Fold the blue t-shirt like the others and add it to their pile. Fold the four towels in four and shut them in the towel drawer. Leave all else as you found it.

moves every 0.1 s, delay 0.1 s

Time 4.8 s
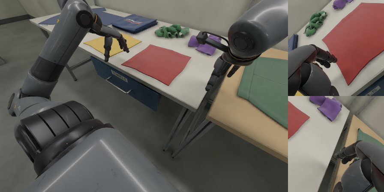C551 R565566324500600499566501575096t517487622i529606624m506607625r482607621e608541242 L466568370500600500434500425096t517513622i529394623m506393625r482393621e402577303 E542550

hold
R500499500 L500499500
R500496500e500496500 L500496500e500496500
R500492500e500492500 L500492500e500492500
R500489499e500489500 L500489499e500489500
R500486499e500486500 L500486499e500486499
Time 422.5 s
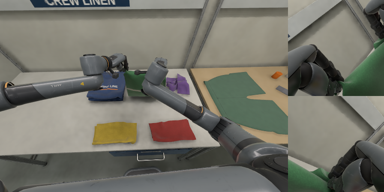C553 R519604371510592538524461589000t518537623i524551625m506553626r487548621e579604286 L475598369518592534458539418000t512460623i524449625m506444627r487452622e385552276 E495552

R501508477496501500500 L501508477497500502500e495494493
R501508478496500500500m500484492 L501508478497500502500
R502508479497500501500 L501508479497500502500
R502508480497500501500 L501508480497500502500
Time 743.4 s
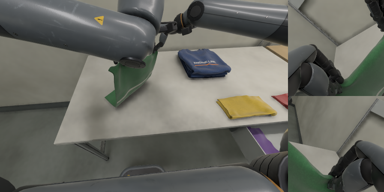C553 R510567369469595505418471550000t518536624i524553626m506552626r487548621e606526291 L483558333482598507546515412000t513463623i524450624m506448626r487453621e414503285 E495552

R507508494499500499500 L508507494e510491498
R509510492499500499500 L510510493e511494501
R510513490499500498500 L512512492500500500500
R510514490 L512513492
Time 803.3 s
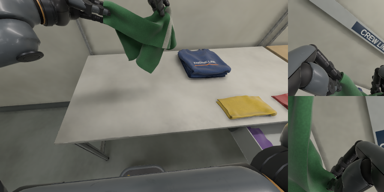C553 R514528360547587518464500593002t518533623i524553626m506551625r487548621e583501294 L472524348592531526527500404000t514459623i524450625m506448625r487453621e376529245 E495552

hold
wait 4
R500500500t504539481i498474487m500490494r500502501
Rt501520492i499492496m500503498r499513502
Rt499494500i501515500m500519500r498523501
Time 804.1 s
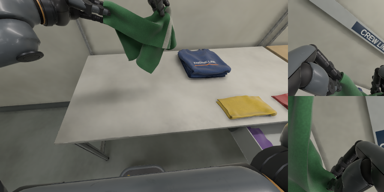C553 R514528360547587518464500593003t518533623i524553626m506552625r487549621e583501295 L472524348592531526527500404000t514459623i524450625m506448625r487453621e376529245 E495552

Rt498481501i502522500m500524501r498524500
Rt498477501i502522499m500521500
Rt499484500i502516498r499510499
Rt500495499i501506499m500504499r499506499
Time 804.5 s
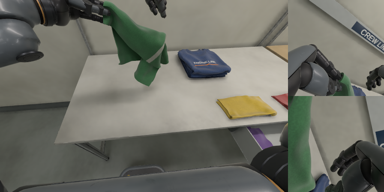C553 R514528360547587518464500593043t517516624i526575625m506577625r485574622e583501295 L472524348592531526527500404000t514459623i524450625m506448625r487453621e376529245 E495552

hold
Rt500501500i500499500
Ri500499500
hold
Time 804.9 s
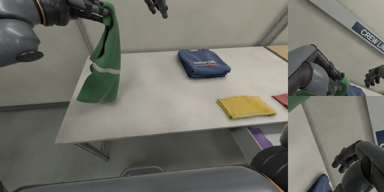C553 R514528360547587518464500593048t517514623i526579625m506579624r485579621e583501295 L472524348592531526527500404000t514459623i524450625m506448625r487453621e376529245 E495552

hold
hold
hold
hold
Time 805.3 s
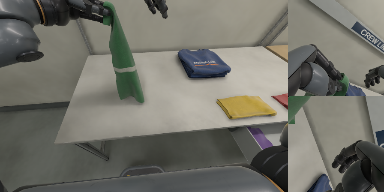C553 R514528360547587518464500593047t517515623i526578625m506579624r485579621e583501295 L472524348592531526527500404000t514459623i524450625m506448625r487453621e376529245 E495552

hold
R500499500500500501500 L500499500500500501500
R500497500500500502500 L499497500500500503500
R501495500499501503500 L498495501500499506500e501493499
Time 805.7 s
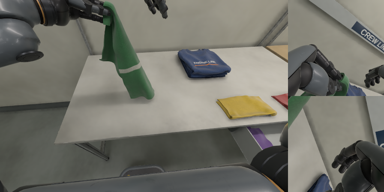C553 R514527360546587518464500593047t517515623i526578625m506579624r485579621e583501294 L472524348591532526527500404000t514459623i524450625m506448625r487453621e376529245 E495552

R502493500499501504500e502497496 L497494501500499508500
R503492499500501505500 L497492501501499510500
R504492499500501505500 L496492501500499512500
R505492499499501505500 L496492501500499513500
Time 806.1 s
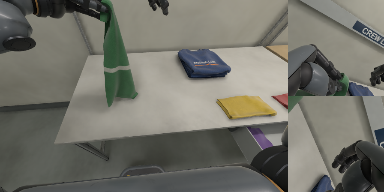C553 R514525360541590516466498594047t517515623i526578625m506579624r485579621e585500293 L470522349586543527528504404000t514459623i524450625m506448625r487453621e377526247 E495552

R506493500499501506500 L497491501500499513500
R507495500499501506500 L497491501500499513500
R508496499499501506500 L497492501500499513500
R508497499499501506500 L497492501500498513500
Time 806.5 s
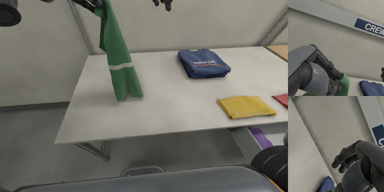C553 R517522360533593514468497595047t517515623i526578625m506579624r485579621e589501291 L468519350576559528528510404000t514458623i524450625m506448625r487453621e378525251 E495552

R508497499499500506500 L497492500500498513500
R509498499499500506500 L497492500500499513500
R509499498499501506500 L498492500500499513500
R510500498499501507500 L498492500501499513500
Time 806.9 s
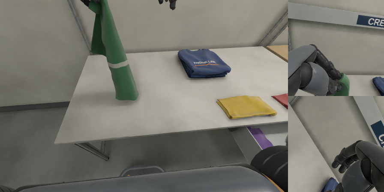C553 R520521359524596513468495595047t517515623i526578625m506579624r485579621e594503289 L466516350562573529528515405000t514458623i524450625m506448625r487453621e380523257 E495552

R511500499499501509500 L499493500501500513500
R513501499499501511500 L499493500501500513500
R514503499498500512500 L499493500501500513500
R516506498498500513500 L499493499501500512500
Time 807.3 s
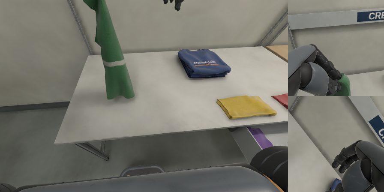C553 R525522359510599511471493595047t517515623i526578625m506579624r485579621e601507284 L465514350547583531524522405000t514458623i524450625m506448625r487453621e383521262 E495552

R518508498498500513500 L499493499502500512500
R519509498498500513500 L499493499502501513500e507492507
R520510498498500512500 L499493499501501513500e507491506
R521512497498500512500 L499494499501500512500
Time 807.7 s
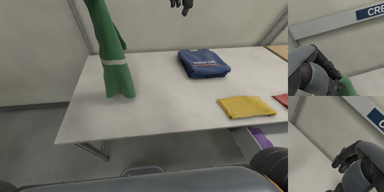C553 R531525358491599508472490596047t517515623i526578625m506579624r485579621e610513276 L464511350530590532519528406000t514458623i524450625m506448625r487453621e386517265 E495552

R522513497499500513500 L499494499502500512500
R522514497499501512500 L500494499502500512500
R521514497498501511500 L500495499501500512500
R518513498498500509500 L500496499501501510500
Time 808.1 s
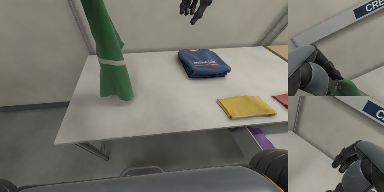C553 R540531356473596506476487596047t517515623i526578625m506579624r485579621e618518265 L463508350514593535513533406000t514458623i524450625m506448625r487453621e389515269 E495552

R513510499499500507500 L499497500501501507500
R508506499499500505500 L499497500500500504500
L499498500500500502500
R501501500
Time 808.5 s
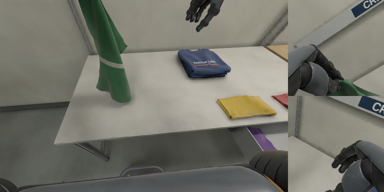C553 R545535356463593504477486596047t517515623i526578625m506579624r485579621e620520260 L463507350506594535510534407000t514458623i524450625m506448625r487453621e390514270 E495552

hold
hold
R500499500 L500500499
hold
